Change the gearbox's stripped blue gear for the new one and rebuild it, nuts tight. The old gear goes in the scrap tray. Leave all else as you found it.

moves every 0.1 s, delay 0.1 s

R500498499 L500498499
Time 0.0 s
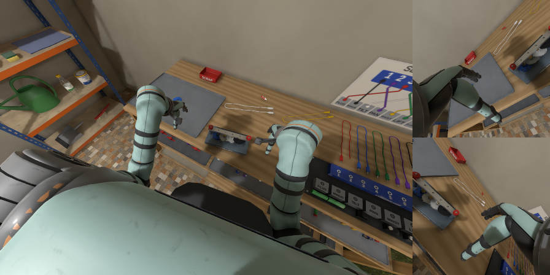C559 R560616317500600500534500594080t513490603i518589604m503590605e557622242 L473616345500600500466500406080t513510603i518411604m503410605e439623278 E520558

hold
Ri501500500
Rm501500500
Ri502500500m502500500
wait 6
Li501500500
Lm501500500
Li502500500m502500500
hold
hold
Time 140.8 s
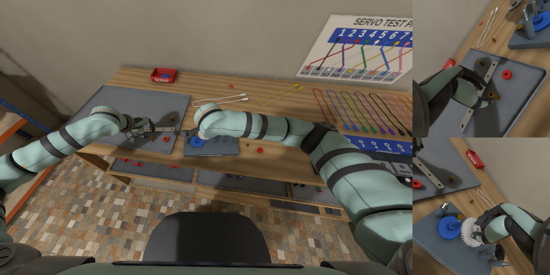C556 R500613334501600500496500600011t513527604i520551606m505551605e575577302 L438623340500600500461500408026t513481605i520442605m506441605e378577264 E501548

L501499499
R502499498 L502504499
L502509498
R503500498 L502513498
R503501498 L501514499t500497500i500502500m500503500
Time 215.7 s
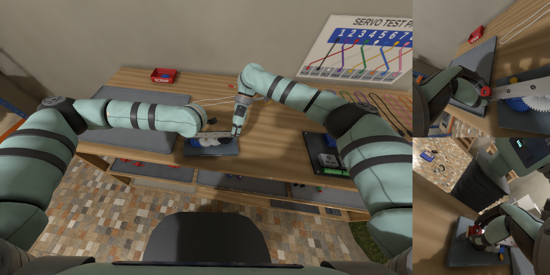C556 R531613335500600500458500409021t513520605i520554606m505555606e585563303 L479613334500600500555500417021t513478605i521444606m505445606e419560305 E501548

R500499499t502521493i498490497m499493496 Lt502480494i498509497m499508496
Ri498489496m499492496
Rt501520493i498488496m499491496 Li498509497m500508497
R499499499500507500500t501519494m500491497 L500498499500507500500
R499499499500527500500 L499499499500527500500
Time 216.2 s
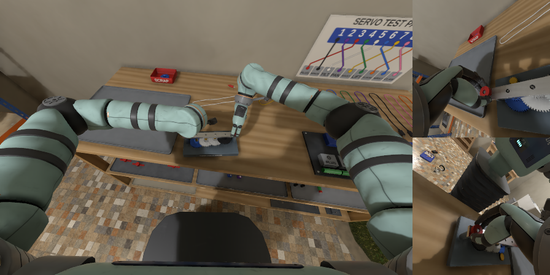C556 R531614335501600500454500411018t513523604i520553606m505554605e586563303 L479613333500600500551500414018t512476604i520445605m505445605e418562304 E501548

R499499499500545500500 L499499499499545499500
R500499499500552500500 L499499499500553500500
R500499499501554500500 L500499499501554500500
R500499499501554501500 L500499499500554499500
R501499499501554501500e531490479 L500499499500555499500
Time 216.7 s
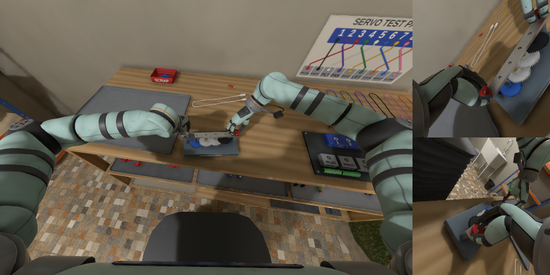C556 R531614335501600500401501486018t511523604i520553605m505554605e606565292 L479614334499600499460499408018t513476604i520445605m506445605e398568293 E501548

R501499500500553501500 L500499498500555499500
R501499499500553501500 L499499499500554498500
R501499498500553500500t504520494 L500499500499553498500
R501500498500553500500 L500499500499553499500
R501499499501554500500 L501499499500554499500
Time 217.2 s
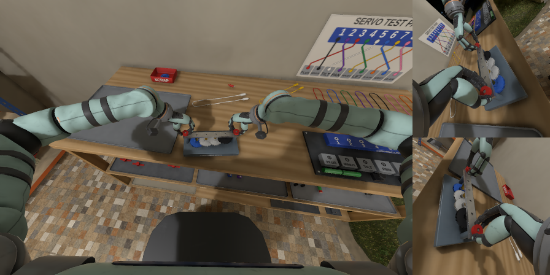C556 R531613335500600498436502577017t511524604i521553606m505555605e613559287 L479613333499600500401499487018t513475604i520444605m506445605e396564292 E501548

R501499499501554500500 L501499499500554499500
R501499499501554499500 L501499498499554500500
R501499499501554499500 L501499498499554500500
R501499498500554499500 L501498498500554500500
R500498498500547498500t503512497i498492498m500493498 L501498498500547501500t500488497i499506499m500506498
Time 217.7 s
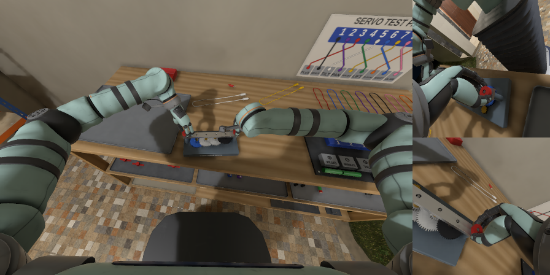C556 R531613335497600499534502594018t512524604i521554606m505555605e598562297 L479613333501600500438501579018t513476604i520445605m506445605e415565302 E501548

R500497498501526497500t500503500i500498500m500499500 L501497498500526501500t500497500i500501500m500501500
R500497498500508498500t499500500i500501500m500501500 L500496498500508501500t500501500i500499500m500499500
R500497498t499499500i500501500m500502500 Lt500501500i500499500m500498500
R500498498500493499500t500499499i500502499m500502499 L500498498500493501500t500501500i500498500m500498500
R500498499500473500500t500498499i500502499m500502499 L501498498500473500500t500501500i500497500m500497500
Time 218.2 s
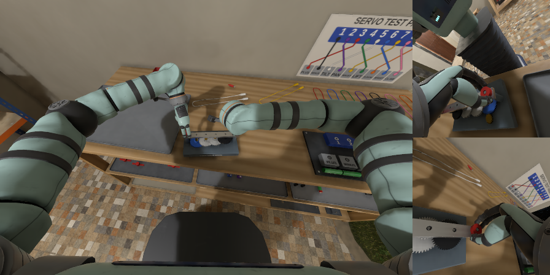C556 R531613335499600500551500586022t512522605i521556606m505557606e592559301 L479613333500600499454500589023t513479605i520443605m506443605e420563305 E501548

R500498499500455500500t500494499i499508499m500507499 L500498498500455500500t500505499i500495500m500495500
R501498498500447500500t500494500m500506500 L499498498500447500500t500506499
R501498498500445500500t500496500i499505500m500503500 L499499499501446500500
R500499499501445501500i500501500 L500499499501446499500t500502500e465496479
R500499500500446501500i500499500 L500498499500446499500
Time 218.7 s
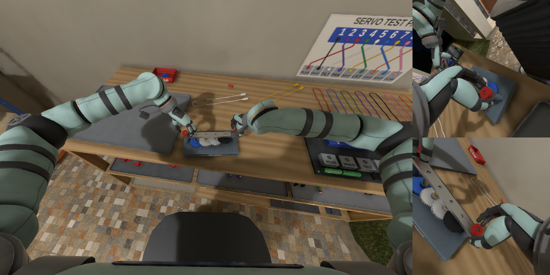C556 R531613335501600499459502591034t512516604i520563605m505563605e610563288 L479613333499600500401499514033t513484604i520438605m506438605e400565295 E501548

R501499500500446501500 L499499499500446499500
R501498500500446502500 L500499499501446499500
R501498501500447502500 L501499498501447499500
R501498501500447501500 L501498498501447499500
R500498500500446501500 L501498499501446499500
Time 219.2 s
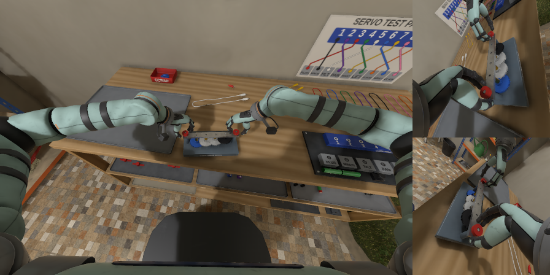C556 R531614335502600500401502513033t512516604i520562605m505562605e610562289 L479613333499600499436499423033t513484604i520438605m506438605e394562291 E501548

R499497500500445501500 L500498500501445500500
R498497499499445501500 L500498500501445500500
R499498499499446500500t501503500i500496500m500497500 L501498499501446501500t500496500i500504500m500504500
R499498499500446500500t501504500i500495500m500496500 L501498499501446502500t500495500i500505500m500505500
R499498499500453499500i500495500m500496500 L501497499501453502500t500495500i500505500m500505500
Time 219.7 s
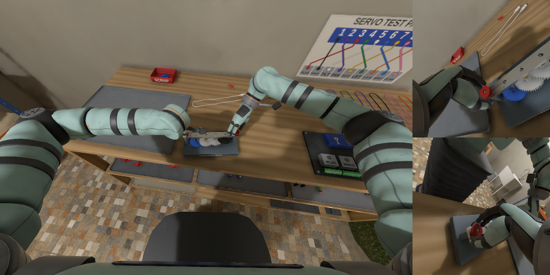C556 R531613335500600500438500421029t513518604i520560605m505560605e591563301 L479613333501600499534499406028t513481604i520441605m506441605e413563302 E501548

R499499499500473499500t500503500i500495500m500496500 L500498499501474501500t500496500i500505500m500505500
Rt500503500i500495500m500496500 L500499499501492501500t500496500i500505500m500505500
R499499498i500495500m500496500 Lt500499500i500505500m500505500
Rt500503500i500499500m500496500 Li500502500m500501500
Rt500499500m500496500 Lt501491498i499505498m500504498
